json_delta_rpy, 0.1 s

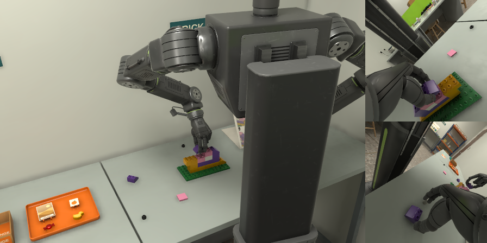R 222 -228 45, 1 0 -100, -23 97 0, 54, tips 12 6 104, 20 73 106, 5 73 105, -8 34 56, -18 33 50. L 340 91 103, 0 -1 -100, 99 17 0, 26, tips 13 -19 104, 20 -57 105, 5 -57 106, -8 -35 47, -18 -35 43. Base. Camera -761 405 817, 86 -20 -46, -24 -97 -3

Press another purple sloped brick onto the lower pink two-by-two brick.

{"left": {"position": {"x": 1.1, "y": -0.5, "z": -3.8}, "rotation": {"roll": -0.5, "pitch": -0.1, "yaw": -0.3}, "grip": 0.14}}
